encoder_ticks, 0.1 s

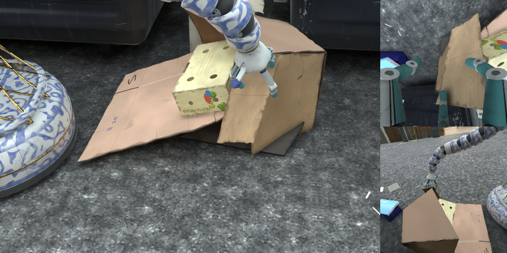R joints -17 15 17 7 51 -22 -135, 879 -208 352, 33 34 -88, -42 89 18, 95, tips 0 -56 146, 48 28 146, -48 27 147. Torso joints 307. Camera 655 -1267 1034, 2 79 -62, 100 -5 -3
1850,2217,2243,2124,2626,1802,515,95,0,-56,146,48,28,146,-48,27,147,307

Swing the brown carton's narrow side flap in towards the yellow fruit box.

1856,2217,2245,2126,2627,1798,512,96,0,-56,146,48,28,146,-48,30,147,307
